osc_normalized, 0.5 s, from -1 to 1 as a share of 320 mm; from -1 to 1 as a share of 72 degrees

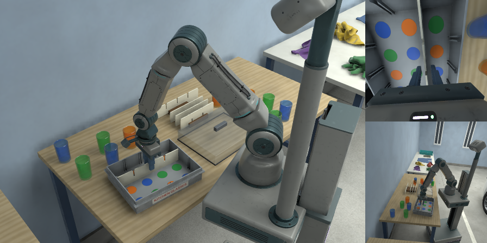R 470 84 51, 0 0 -100, 92 -40 0, 24. Base. Camera -216 977 1076, 41 -69 -59, -86 -51 -1

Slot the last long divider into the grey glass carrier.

[0.034, -0.107, 0.235, 0.000, 0.000, 0.000, 0.56, 0.000, 0.000, 0.000]
